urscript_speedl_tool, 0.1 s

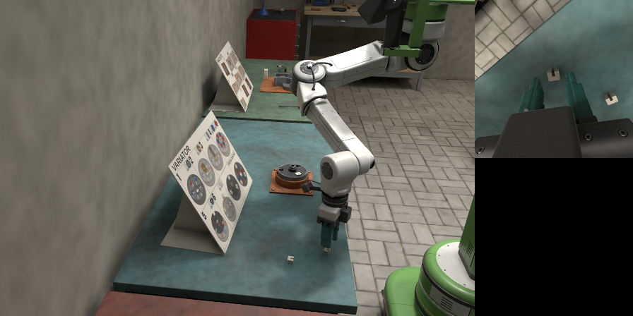R 260 746 966, 0 100 0, -55 0 -84, 32. Base. Camera 799, 0 46 89, 100 -1 0

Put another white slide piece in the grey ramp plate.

speedl(in_tool([-0.008, -0.002, 0.058, 0.00, 0.00, 0.02]), a=5)
rq_move(168)
set_base([0.000, 0.000, 0.00])
